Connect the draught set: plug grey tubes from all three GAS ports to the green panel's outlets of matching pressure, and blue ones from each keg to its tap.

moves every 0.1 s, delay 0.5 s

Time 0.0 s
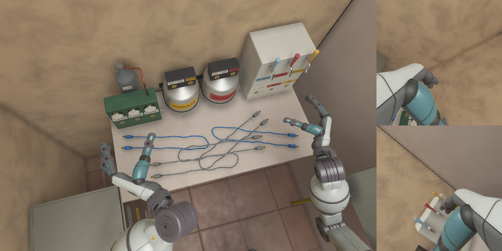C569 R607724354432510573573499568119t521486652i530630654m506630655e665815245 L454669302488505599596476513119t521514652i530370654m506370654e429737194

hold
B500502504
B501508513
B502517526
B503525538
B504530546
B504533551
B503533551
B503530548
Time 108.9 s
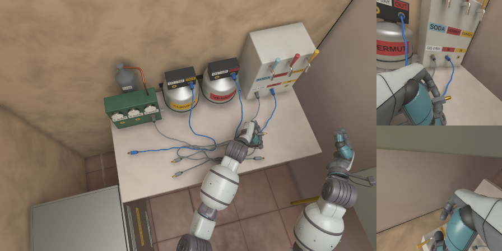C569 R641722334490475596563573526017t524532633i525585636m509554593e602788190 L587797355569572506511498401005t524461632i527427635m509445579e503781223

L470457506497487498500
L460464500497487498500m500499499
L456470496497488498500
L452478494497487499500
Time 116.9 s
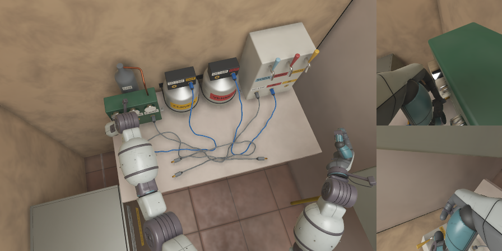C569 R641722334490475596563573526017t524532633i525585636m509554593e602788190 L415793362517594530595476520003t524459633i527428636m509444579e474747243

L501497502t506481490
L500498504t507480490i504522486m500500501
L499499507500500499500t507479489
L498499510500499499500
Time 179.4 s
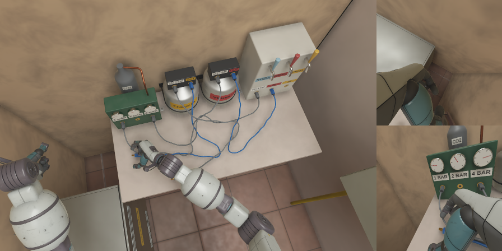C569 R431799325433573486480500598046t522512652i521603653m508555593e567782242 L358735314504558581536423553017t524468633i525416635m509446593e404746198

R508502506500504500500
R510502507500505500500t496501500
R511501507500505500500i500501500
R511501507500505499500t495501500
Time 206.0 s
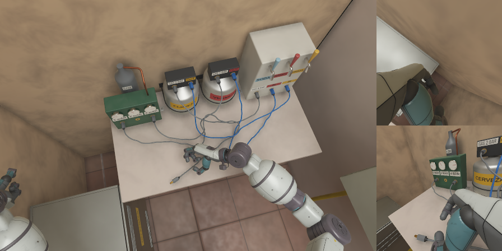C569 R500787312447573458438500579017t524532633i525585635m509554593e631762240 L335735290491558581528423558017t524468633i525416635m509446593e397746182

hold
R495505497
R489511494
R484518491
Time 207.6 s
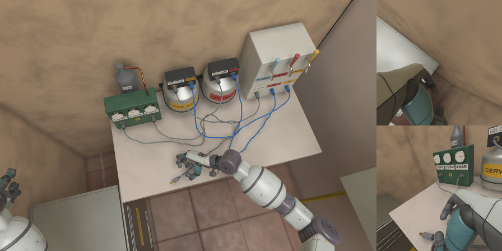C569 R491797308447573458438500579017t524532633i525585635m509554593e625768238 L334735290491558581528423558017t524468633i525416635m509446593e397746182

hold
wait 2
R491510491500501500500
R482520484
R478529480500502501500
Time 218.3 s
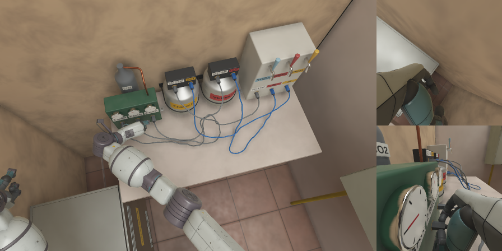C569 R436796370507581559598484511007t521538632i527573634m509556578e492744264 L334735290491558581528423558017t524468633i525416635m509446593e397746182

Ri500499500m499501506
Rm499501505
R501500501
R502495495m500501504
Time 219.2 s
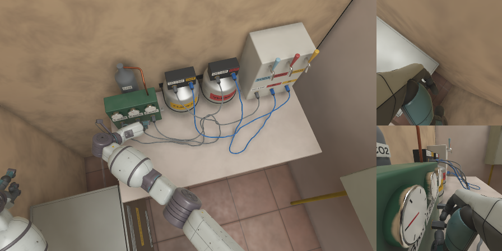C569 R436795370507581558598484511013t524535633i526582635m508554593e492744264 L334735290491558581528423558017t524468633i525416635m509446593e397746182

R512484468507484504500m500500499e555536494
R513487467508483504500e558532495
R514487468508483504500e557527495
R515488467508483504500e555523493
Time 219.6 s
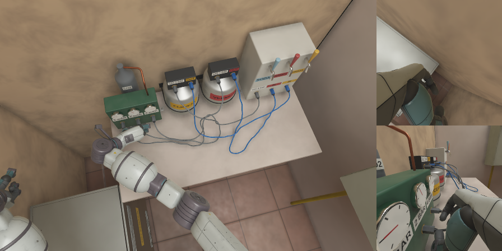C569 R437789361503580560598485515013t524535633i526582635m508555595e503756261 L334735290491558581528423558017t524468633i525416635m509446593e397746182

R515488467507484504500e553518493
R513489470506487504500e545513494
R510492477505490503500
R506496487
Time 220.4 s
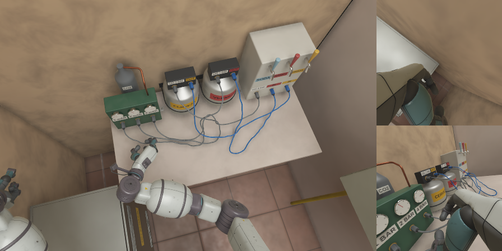C569 R445777335467566568584488552013t524535633i526582635m508555593e545779255 L334735290491558581528423558017t524468633i525416635m509446593e397746182

hold
hold
hold
hold
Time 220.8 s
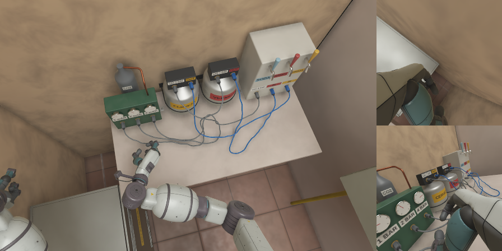C569 R446776332464564568582488556013t524535633i526582635m508555593e549780255 L334735290491558581528423558017t524468633i525416635m509446593e397746182

hold
hold
hold
hold
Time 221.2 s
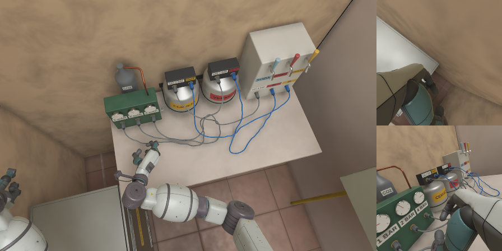C569 R446776332464564568582488555013t524535633i526582635m508555593e549780255 L334735290491558581528423558017t524468633i525416635m509446593e397746182

hold
hold
hold
hold
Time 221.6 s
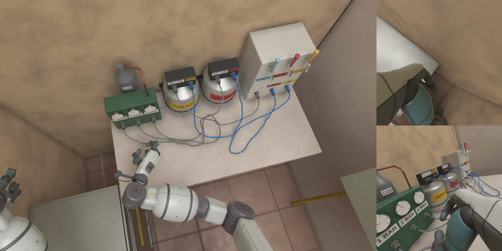C569 R446776332464564568582488556013t524535633i526582635m508555593e549780255 L334735290491558581528423558017t524468633i525416635m509446593e397746182

hold
hold
hold
hold
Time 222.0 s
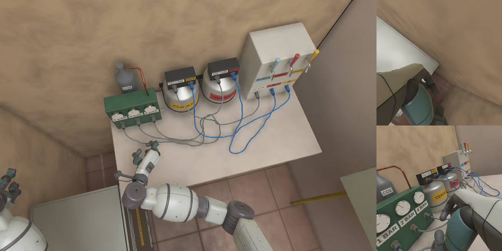C569 R446776332464564568582488556013t524535633i526582635m508555593e549780255 L334735290491558581528423558017t524468633i525416635m509446593e397746182

done
